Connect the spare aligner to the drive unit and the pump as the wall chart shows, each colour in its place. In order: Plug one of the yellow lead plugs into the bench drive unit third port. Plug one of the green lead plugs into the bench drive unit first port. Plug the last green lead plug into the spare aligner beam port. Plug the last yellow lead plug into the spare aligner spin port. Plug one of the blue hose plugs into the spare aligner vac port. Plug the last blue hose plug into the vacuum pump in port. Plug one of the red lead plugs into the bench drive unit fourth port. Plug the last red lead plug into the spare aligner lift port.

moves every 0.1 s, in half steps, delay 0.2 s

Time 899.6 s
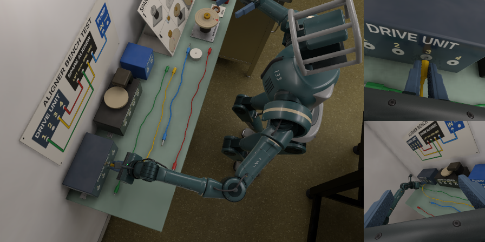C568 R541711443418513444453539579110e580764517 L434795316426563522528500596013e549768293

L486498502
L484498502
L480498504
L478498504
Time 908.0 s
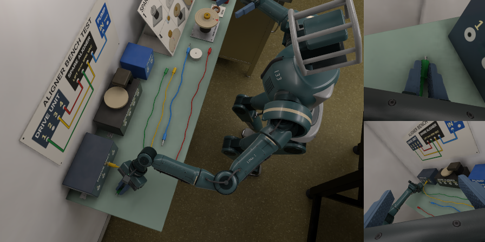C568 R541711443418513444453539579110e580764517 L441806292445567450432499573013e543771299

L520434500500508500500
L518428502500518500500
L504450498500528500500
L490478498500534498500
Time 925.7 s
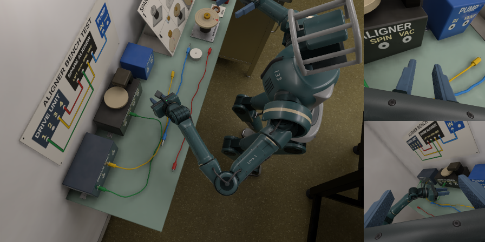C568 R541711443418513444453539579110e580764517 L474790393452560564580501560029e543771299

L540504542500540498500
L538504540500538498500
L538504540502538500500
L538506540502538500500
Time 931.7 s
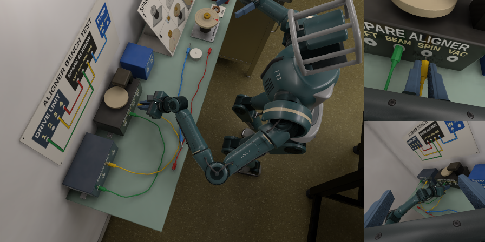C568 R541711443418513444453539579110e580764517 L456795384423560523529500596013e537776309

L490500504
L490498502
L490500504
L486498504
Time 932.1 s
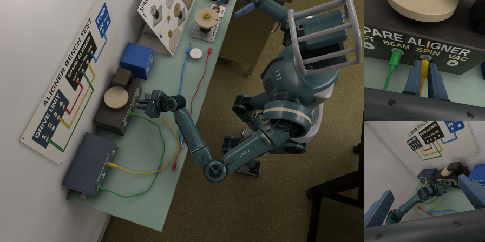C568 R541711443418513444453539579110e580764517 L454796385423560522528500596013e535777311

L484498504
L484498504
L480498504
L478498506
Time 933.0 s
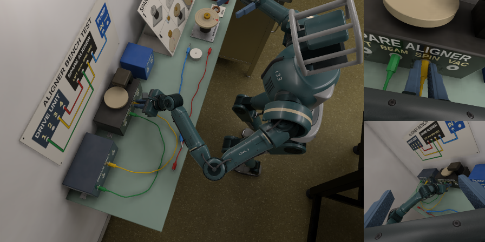C568 R542710442418513444453539579110e580764517 L452796386424561522528500596013e534777313

L506498498
hold
hold
L502498500500500500516
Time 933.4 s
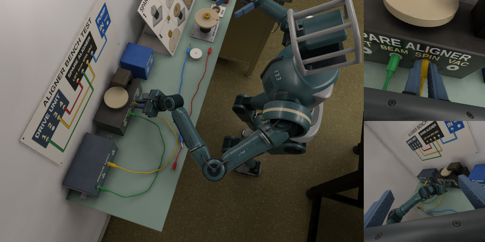C568 R541711443418513444453539579110e580764517 L452796386423560522528500596013e535777312

hold
hold
hold
L498502500
hold
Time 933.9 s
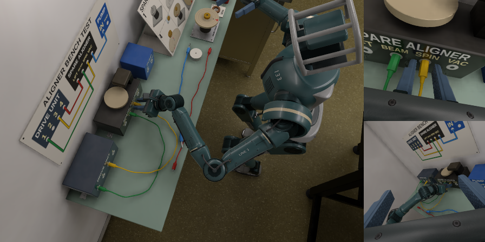C568 R541711443418513444453539579110e580764517 L453795386423560522528500596029e535777312

hold
hold
L518484494498500494500
L534468488498498490500
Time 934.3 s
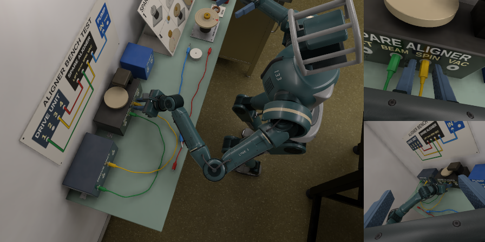C568 R541711443418513444453539579110e580764517 L452796386423560522528500596029e535777312

L546460482496488488500
L552464482496476486500
L544478484498468488500
L534492486498464490500e484488522
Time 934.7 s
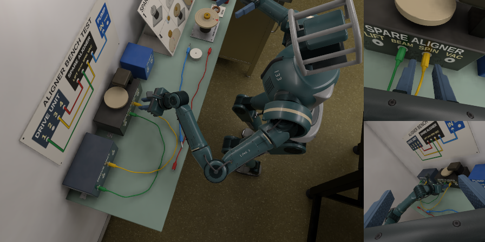C568 R541711443418513444453539579110e580764517 L460789383426566517522500598029e535774311

L528500486498462492500
L528500486500462494500
L530502488500462494500e484496528
L528502488500462496500e484480522
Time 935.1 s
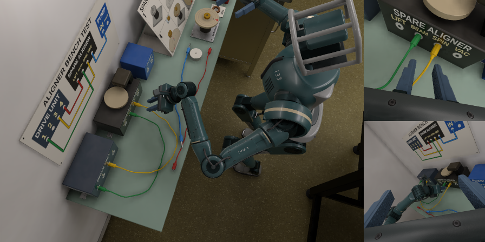C568 R541711443418513444453539579110e580764517 L468788380429571497495500600029e532772315

L528502488500464498500e486468516
L530502488500464498500e486466520
L530502488500462498500e486464522
L530504488500462500500e488466520
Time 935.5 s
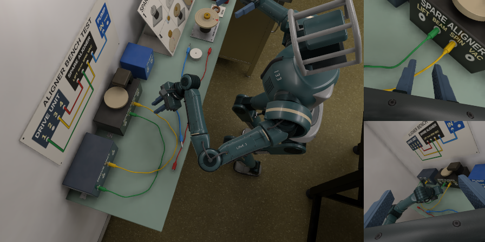C568 R541711443418513444453539579110e580764517 L474788377434572478468500595029e529768319

L530504488498464502500e488464524
L532504488498464502500e488454522
L532504488498462500500e492434524
L532502488498462500500e494426528
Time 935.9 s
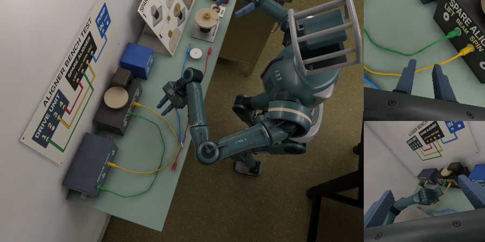C568 R541711443418513444453539579110e580764517 L481789374443572460443500582029e526761324

L532502488498464502500e498432528
L532504488498464502500e500440530
L532504488498462502500e500450532
L532502490498462502500e502454532
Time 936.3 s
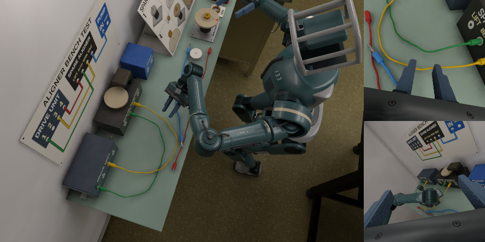C568 R541711443418513444453539579110e580764517 L488790372455570445423500563029e525746329

L534504490498462500500e502462532
L534504490498464500500e504466526
L534504490498464500500e504472524
L532506488498464500500e504476522
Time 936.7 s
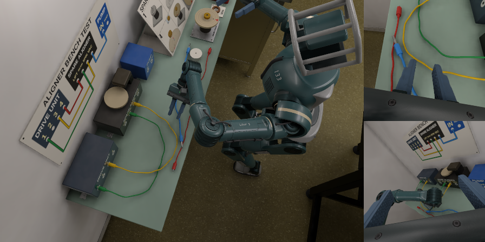C568 R541711443418513444453539579110e580764517 L495790370472569434408500539029e526736335

L530518478496466500500e504480514
L526532466496470500500e506480506
L516538462500480500500e506486496
L506534466e504498486
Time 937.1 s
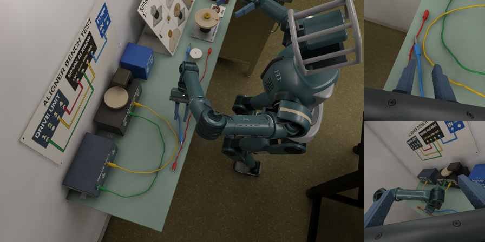C568 R541711443418513444453539579110e580764517 L502793366490568427401500514029e526731340

L500520480500498500500
hold
hold
hold
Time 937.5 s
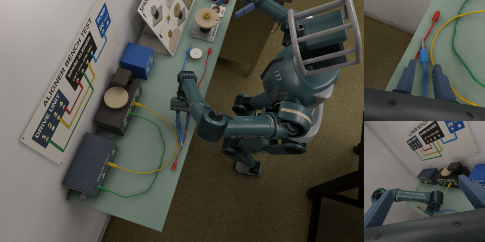C568 R541711443418513444453539579110e580764517 L503799360495567426400500507029e527729338

L496510498500496500493
L494520496500490500500
L492528496500486500500
L494530496500488500500
L498528494500492500500
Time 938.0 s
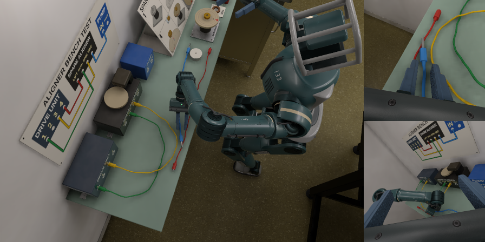C568 R541711443418513444453539579110e580764517 L503801360497567426400500504022e527731339

L500522494
L500512492
L502504488
L502502478
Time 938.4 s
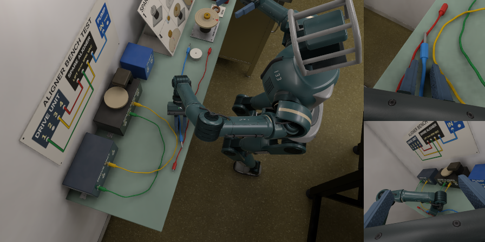C568 R541711443418513444453539579110e580764517 L502807359502567426400500497022e525735340

L504502470
L504502468
L504502472
L502502478
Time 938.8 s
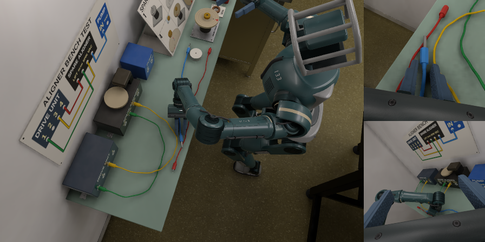C568 R541711443418513444453539579110e580764517 L502807356501568426400499498022e526734336

L502502484
L500502488
hold
hold
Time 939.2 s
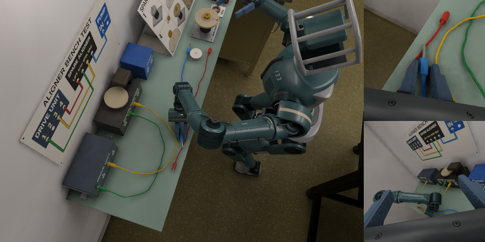C568 R541711443418513444453539579110e580764517 L503807351501568426400500498022e527734332

L500502498500500500478
hold
hold
hold
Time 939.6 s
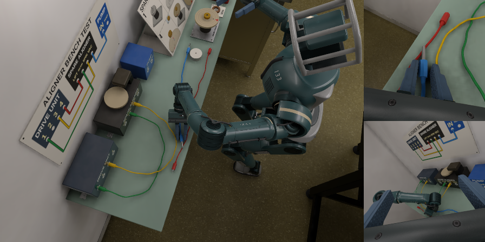C568 R541711443418513444453539579110e580764517 L503807351501567426400500498022e527734332

hold
hold
L500478506
L498452512500502500500
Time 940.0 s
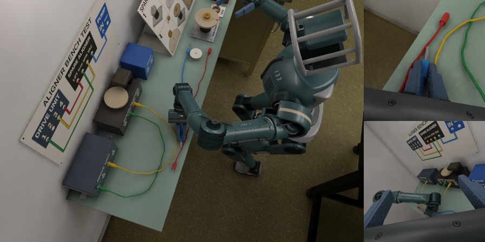C568 R541711443418513444453539579110e580764517 L503807350501567426400499498013e527734332

L490434522500512500500
L484436530500524500500
L478458530500532500500
L474482528500536500500
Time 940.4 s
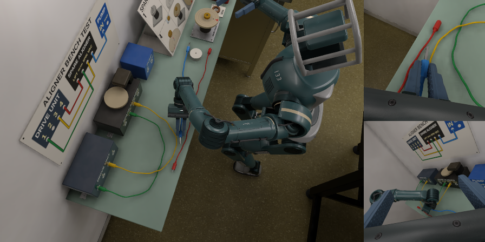C568 R541711443418513444453539579110e580764517 L502797354497568426400500504013e529730332

L472496526500538500500
L472498526500540500500e504484508
L474498526500540500500e504486506
L474498528500538500500
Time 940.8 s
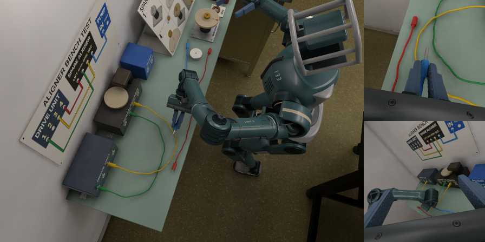C568 R541711443418513444453539579110e580764517 L496793360477568430405500531013e530726334

L474498528500538498500
L474496528500538498500
L476496528500538500500
L476498528502540500500
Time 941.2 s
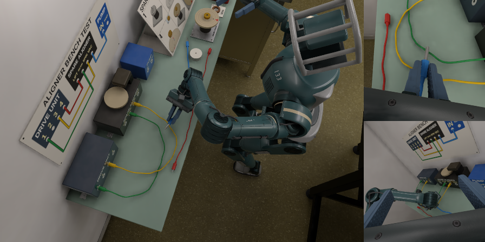C568 R541711443418513444453539579110e580764517 L490792366458567439418500557013e530724335

L476498528502540500500
L476498530500538500500e502508480
L476496532500538500500e500516476
L478498530500538500500
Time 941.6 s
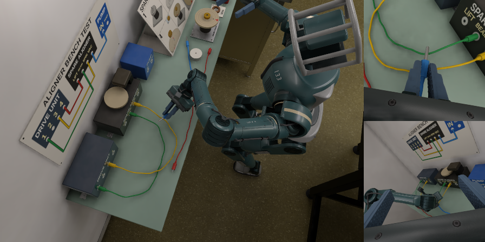C568 R541711443418513444453539579110e580764517 L485792372442567454438500578013e531723332

L478498528500538500500
L478498530500540500500
L478498532500540500500
L480496532502538500500e502526468
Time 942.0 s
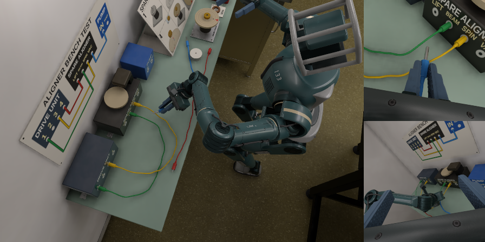C568 R541711443418513444453539579110e580764517 L480791378431567472463500593013e532726327

L480496532502538500500
L480498530500540498500
L480496530500540500500
L480498530500538500500
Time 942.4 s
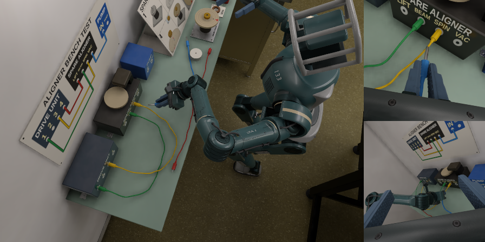C568 R541711443418513444453539579110e580764517 L475790385426567493491500600013e532729321

L480504530500538500500
L478512530502534500500
L476526524502524500500
L476536516500512498500e490512510
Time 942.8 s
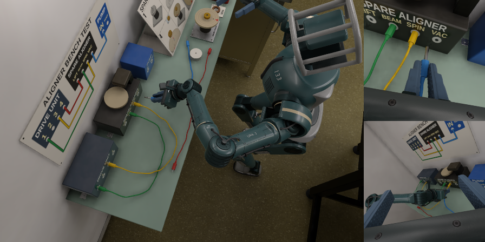C568 R541711443418513444453539579110e580764517 L471790392427567514520501598013e534732317

L486526508e492506512
L496508502500502500500e498502504
hold
hold
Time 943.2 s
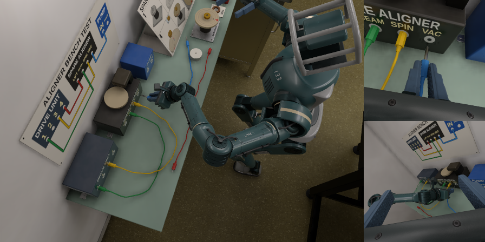C568 R541711443418513444453539579110e580764517 L467796395429568520528500596013e532735319

L500500500
L496500502
L492500504502498502500
L490500506502498504500
L490498506
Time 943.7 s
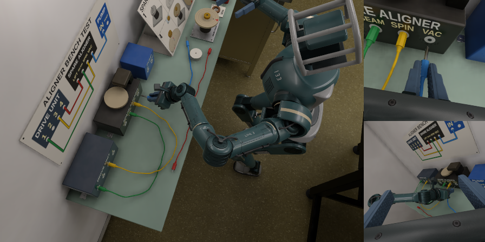C568 R541711443418513444453539579110e580764517 L466796394429567521528500596013e532735319

L490498506
L488500504
L488502504
L490500504
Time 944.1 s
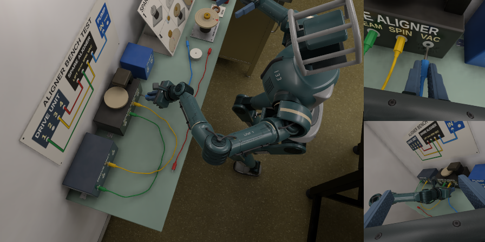C568 R541711443418513444453539579110e580764517 L464796396428566521527500596013e531735320

L490500504
L490500504
L490500504
L488500502
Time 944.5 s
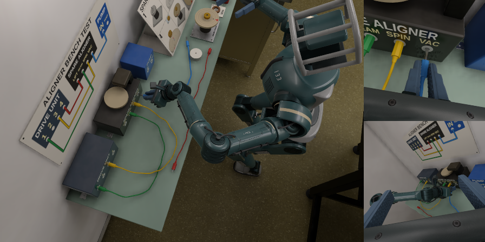C568 R541711443418513444453539579110e580764517 L462796396428566521527500596013e530736322

L486500504
L484500504500500502500
L484500504
L486500504
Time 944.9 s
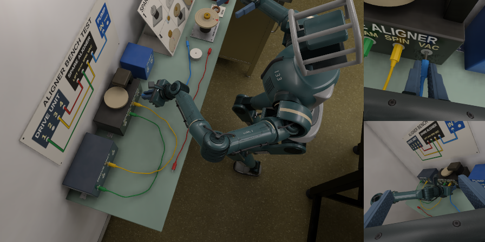C568 R542711443418513444453539579110e580764517 L460796397428566521527500596013e530736323

L484500504
L480500506
L476500506e496496512
L474500506
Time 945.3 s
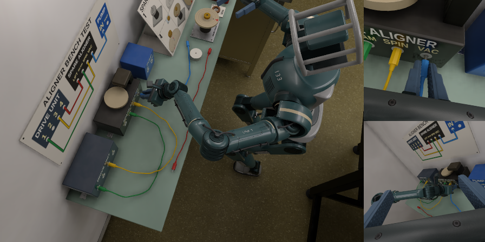C568 R542711442418513444453539579110e580764517 L458796397428566520527500596013e529736324

L480500506
hold
hold
hold
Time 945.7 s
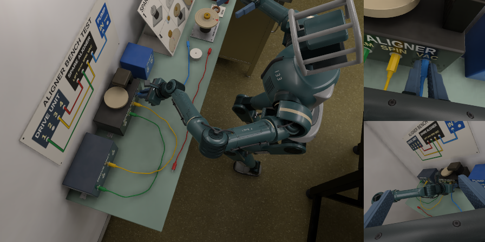C568 R542711442418513444453539579110e580764517 L456796398428566520527500596013e528735326

L496500500
L504500498
hold
L504500498
hold
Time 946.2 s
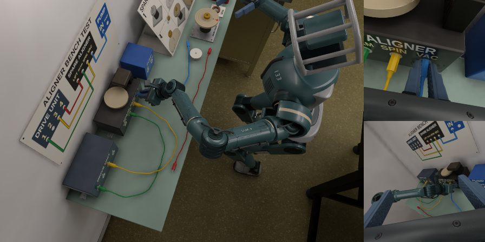C568 R541711443418513444453539579110e580764517 L456796398427566520527500596013e529736325

hold
L502500500500500500516
hold
hold
hold
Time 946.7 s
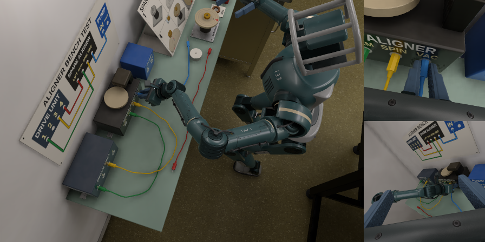C568 R541711443418513444453539579110e580764517 L456796398427565521527500596019e529736325

hold
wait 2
L514486496
L534470498500504498500
L556464516500514498500
